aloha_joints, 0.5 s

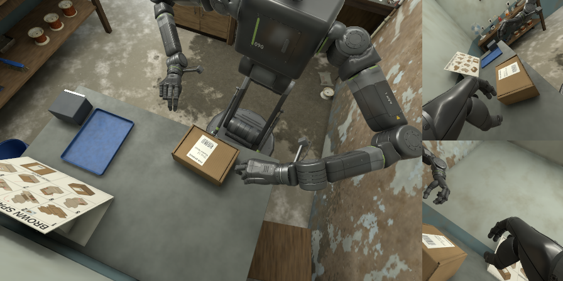R joints -12 73 -30 128 85 34 -36, 390 -214 170, 76 42 -50, 44 23 87, 30, tips 15 24 124, 24 69 125, 6 70 125, -10 40 66, -21 39 60. L joints 69 54 -68 100 105 -57 -39, 467 158 179, 5 -14 -99, -26 95 -15, 43, tips 15 -18 124, 24 -75 126, 6 -76 125, -10 -40 66, -21 -39 60. Torso joints 323. Base. Camera 725 131 900, -37 -19 -91, -53 85 4
[1.203, 0.949, -1.191, 1.741, 1.827, -1.000, -0.686, 0.44, 0.015, -0.018, 0.124, 0.024, -0.075, 0.126, 0.006, -0.076, 0.125, -0.010, -0.040, 0.066, -0.021, -0.039, 0.060, -0.209, 1.266, -0.532, 2.233, 1.488, 0.594, -0.621, 0.32, 0.015, 0.024, 0.124, 0.024, 0.069, 0.125, 0.006, 0.070, 0.125, -0.010, 0.040, 0.066, -0.021, 0.039, 0.060, 0.323, 0.000, 0.000, 0.000]

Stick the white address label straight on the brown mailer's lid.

[1.218, 0.979, -1.208, 1.745, 1.855, -0.992, -0.701, 0.45, 0.015, -0.018, 0.124, 0.024, -0.075, 0.126, 0.006, -0.076, 0.126, -0.010, -0.040, 0.066, -0.022, -0.039, 0.060, -0.209, 1.266, -0.531, 2.234, 1.491, 0.593, -0.624, 0.31, 0.015, 0.025, 0.124, 0.024, 0.069, 0.125, 0.006, 0.070, 0.125, -0.010, 0.041, 0.066, -0.021, 0.039, 0.059, 0.323, 0.000, 0.000, 0.000]
